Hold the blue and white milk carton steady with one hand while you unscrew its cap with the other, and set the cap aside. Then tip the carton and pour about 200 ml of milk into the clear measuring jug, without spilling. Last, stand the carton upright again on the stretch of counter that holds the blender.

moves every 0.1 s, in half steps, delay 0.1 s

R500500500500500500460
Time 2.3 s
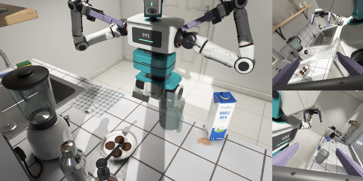C535 R474569505587528458469465412128e403618564 L557573489408538488504538592128e636615472

R500500494510504499460 L506502490
R502502483524512498460 L516504475
R503502472540518495500 L528506459502500499500
R501502466552524492500 L537506446
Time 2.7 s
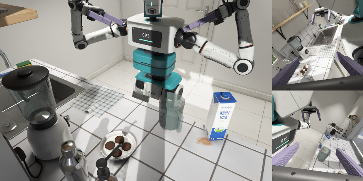C535 R474570503585532458463478410118e403615564 L560573485408539488504538592128e636617472

R501502465556528491473 L540508441
R503504464556532493500 L539508439502498499500
R502506462556534493500 L539508439
R502506462556534491500 L539508439
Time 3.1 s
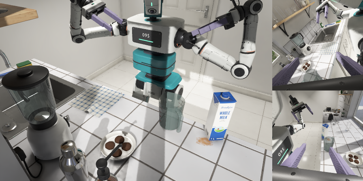C535 R474570495577546457444518419080e402603561 L568575472408539489504536593128e634623472

R502506462554536491500 L539508439502498499500
R503508464552540492500 L539508439e511504516
R503510464550542493500 L539510439501498498500e520498526
R501510465550542493500 L540510441e521492525
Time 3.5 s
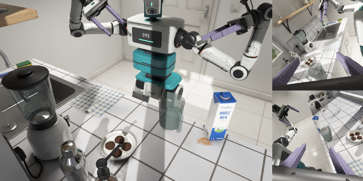C535 R475572487569559458428550452080e404592557 L577577459409539489504535594128e634625473

R500510463547544491500 L537512440502498499500e521490525
R502512462545548492500 L537514440e521486523
R503514464544548494500 L537516440502498499500e515486517
R501514466542550495500 L536520440504498499500e514482513
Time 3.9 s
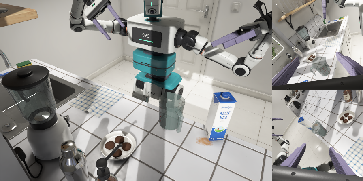C535 R475575479558571460423564500080e408582552 L586580446409540489504534594128e639623479

R498514463540552493500 L534526441506496498500e511484509
R501516465538552494500 L532530442505496496500
R501518465536554496500 L528534445505496496500
R500518463534556497500 L527540447508496498500
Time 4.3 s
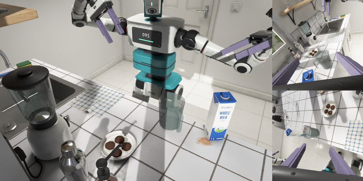C535 R475578471546580463435559548080e413573547 L593586433410542490503530595128e641619480

R501518465532558495500 L523546448510496497500
R501520465530558496500 L518552452510496497500
R501522465528558496500 L513556457510496497500
R501522465527560499500 L510560462512496497500
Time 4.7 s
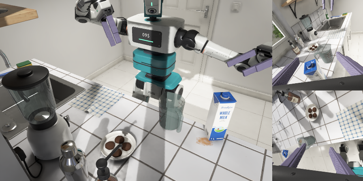C535 R475582464534587466462546580080e421565541 L597595423410543491502524597128e641618480

R501522465525562499500 L507564465512496497500
R499524465521562500500 L502566470512496497500
R499526465518562499500 L501568473514496496500
R501526465516564500500 L501568473514496496500
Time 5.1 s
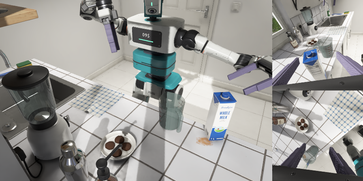C535 R475587456520593470504529596080e431560535 L599609415411546493500515599128e641619480

R501526465515564502500 L501568473514496496500e503496503
R501528465514564505500 L501568473514496496500
R500524471511556503500 L500558477511496495500
R500516477507542502500 L499542482507496496500
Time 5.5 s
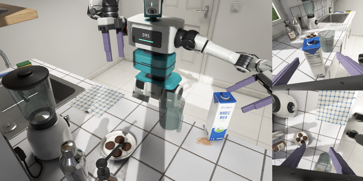C535 R475594447504597477554517583080e444558527 L599626409413549496497503600128e641618480

R499510488504526501500 L499526490
R499504496
hold
hold
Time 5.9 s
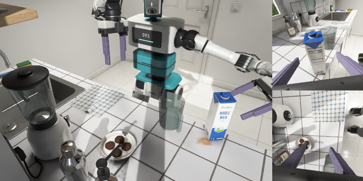C535 R475596445500598480566515573080e451558524 L599630407413550496496501600128e641618479

L498502499502500499470
L485520498
L470538496
L457556493
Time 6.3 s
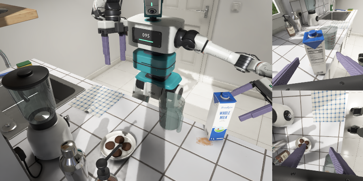C535 R475596445500598479566515573080e450558524 L596633406414550497496500600127e641618480

L448564491
L443558495
L445546496
R500500500 L456532498
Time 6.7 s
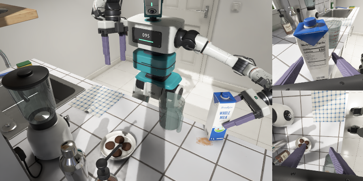C535 R475596445500598479566515573080e450558524 L585646405414550497496500600098e640623481

L468520498
L485508498
hold
L500500500
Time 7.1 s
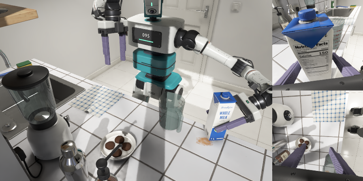C535 R475596445500598479566515573080e450558524 L579650405414550497496500600098e639626481

hold
L500500500500500500464
hold
hold
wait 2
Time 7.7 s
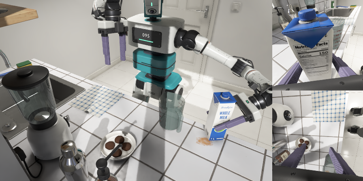C535 R475596445500598479566515573080e450558524 L579650405414550497496500600086e639626481

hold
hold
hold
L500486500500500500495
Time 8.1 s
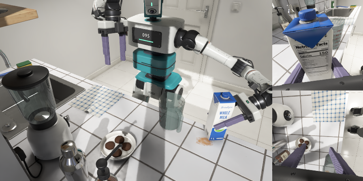C535 R475596445500598479566515573080e450558524 L579650405414550497496500600067e639626481

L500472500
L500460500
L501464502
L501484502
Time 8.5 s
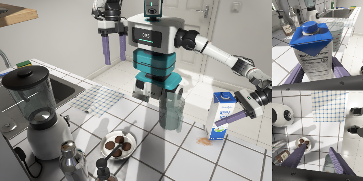C535 R475596445500598479566515573080e450558524 L579644405414550496496500600068e639624481

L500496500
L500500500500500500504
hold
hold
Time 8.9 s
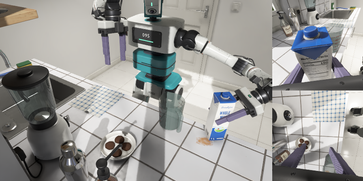C535 R475596445500598479566515573080e450558524 L579643405414550496496500600069e639623481

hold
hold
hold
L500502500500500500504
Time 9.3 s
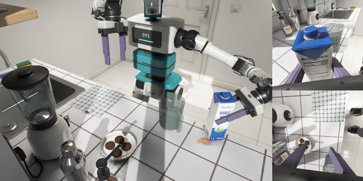C535 R475596445500598479566515573080e450558524 L579643405414550496496500600067e640623481

L500502500500500500518
hold
hold
L500500500
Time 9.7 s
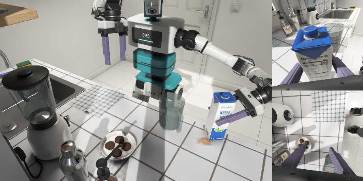C535 R475596445500598479566515573080e450558524 L579643405414550496496500600085e639623481

hold
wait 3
L500508500
L500522500
L502532499
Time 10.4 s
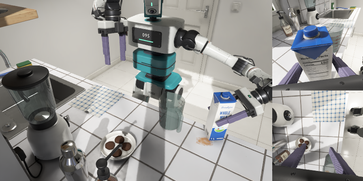C535 R475596445500598479566515573080e450558524 L579643405414550496496500600085e639624481

L502532499501500502500
L500522500e501500502
L500510500
hold
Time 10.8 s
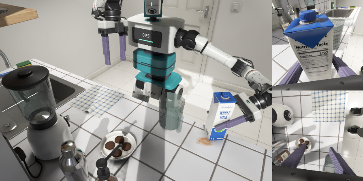C535 R475596445500598479566515573080e450558524 L579650405413549497496499600085e639625481

hold
hold
L500500500500500500478
hold
hold
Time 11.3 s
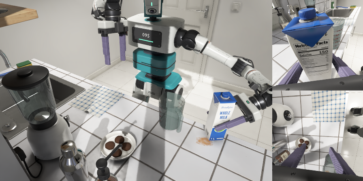C535 R475596445500598479566515573080e450558524 L579650405413550497496500600085e639625482

hold
hold
hold
L500500500500500500494
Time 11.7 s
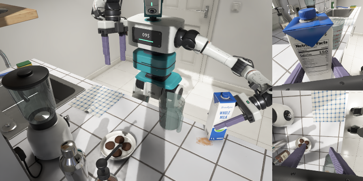C535 R475596445500598479566515573080e450558524 L579650405413550497496500600067e639625482

hold
hold
L500486500
L500472500
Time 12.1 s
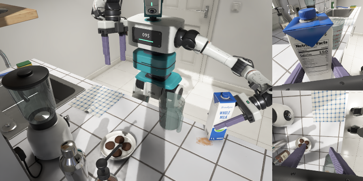C535 R475596445500598479566515573080e450558524 L579650405413550497496500600067e639625482

L498458501
L499460502
L501472502
hold
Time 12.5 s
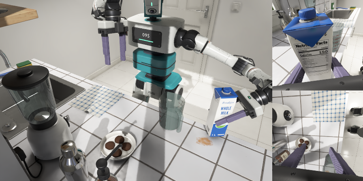C535 R475596445500598479566515573080e450558524 L579644405413550497496499600067e640623481

hold
L500494500
L497492497
L482486480498502501500
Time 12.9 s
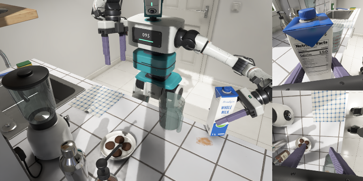C535 R475596445500598479566515573080e450558524 L579643405413550497496499600067e640623481

L466482466498504499500
L465480464498502499500e494444464
L473482470498502499500e496436470
L477484475496502501500e495426474
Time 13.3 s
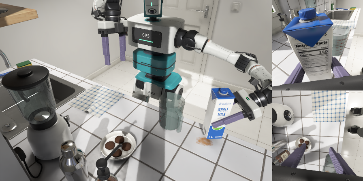C535 R475596445500598479566515573080e450558524 L573640398413550498498500600067e638615475

L477482477496502501500e491390474
L480484474498500499500e474374466
L478486467e461406463
L456480460498502499500e440428448
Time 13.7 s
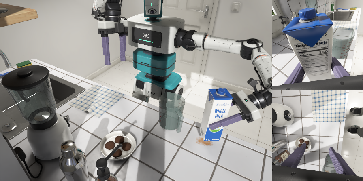C535 R475596445500598479566515573080e450558524 L568638393413550498499502600066e636593469

L437474451496504499500e424442442
L418470450494506500500
L407470455494506500500
L400472469494506500500
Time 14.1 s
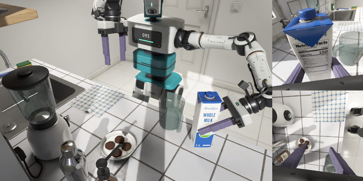C535 R475596445500598479566515573080e450558524 L556634384414550500503505600066e620581456

L396476483494506500500
L394478500494506500500
L394482515494506500500
L398488530492504502500
